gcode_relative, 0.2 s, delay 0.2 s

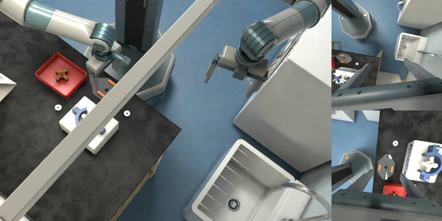R 518 73 124, 1 0 -100, 94 -33 0, 100. L 503 488 335, 1 0 -100, 0 100 0, 128. Camera 1070 331 1282, -40 0 -92, -30 94 13

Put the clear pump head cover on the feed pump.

T1 G91 G1 X-0.8 Y0.0 Z-11.8
